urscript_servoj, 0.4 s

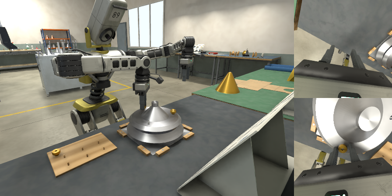R joints 98 18 -94 100 -83 87 -131, 399 -14 926, 0 0 -100, 53 -85 0, 33. L joints 106 67 -91 102 -81 102 -132, 420 340 1002, 0 0 -100, 21 -98 0, 52. Torso joints 355. Base. Camera 911 -529 1224, -65 69 -34, 73 68 -1
servoj([1.7038, 0.3148, -1.6379, 1.7418, -1.4485, 1.5250, -2.2794]) # right
rq_move(179) # right
servoj([1.8475, 1.1664, -1.5822, 1.7737, -1.4129, 1.7848, -2.3039]) # left
rq_move(135) # left
set_torso([0.355])
set_base([0.000, 0.000, 0.0000])

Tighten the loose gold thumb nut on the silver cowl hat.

servoj([1.6945, 0.3151, -1.6302, 1.7427, -1.4560, 1.5299, -2.4665]) # right
rq_move(255) # right
servoj([1.8477, 1.1656, -1.5822, 1.7727, -1.4127, 1.7851, -2.3042]) # left
set_base([0.000, 0.000, -0.0004])
